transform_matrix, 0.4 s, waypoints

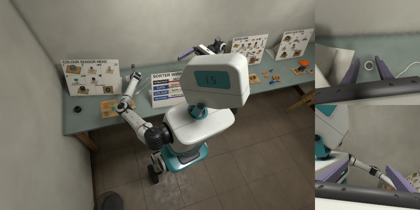R 328 -89 537, -21 98 -7, 98 20 -8, 128. L 733 132 63, 64 -1 -77, -2 -100 -1, 52. Base. Camera -141 393 1165, 41 -29 -86, -43 -90 10
right matrix: 0.069 0.976 -0.206 0.328 0.085 0.200 0.976 -0.089 0.994 -0.084 -0.069 0.537; gripper: 0.128
left matrix: 0.766 -0.021 0.643 0.733 -0.020 -1.000 -0.009 0.132 0.643 -0.006 -0.766 0.063; gripper: 0.052
base: 0.000 0.000 0.000

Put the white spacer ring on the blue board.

right matrix: 0.069 0.976 -0.207 0.328 0.085 0.201 0.976 -0.089 0.994 -0.085 -0.069 0.537
left matrix: 0.764 -0.024 0.645 0.733 -0.023 -1.000 -0.009 0.132 0.645 -0.008 -0.764 0.056
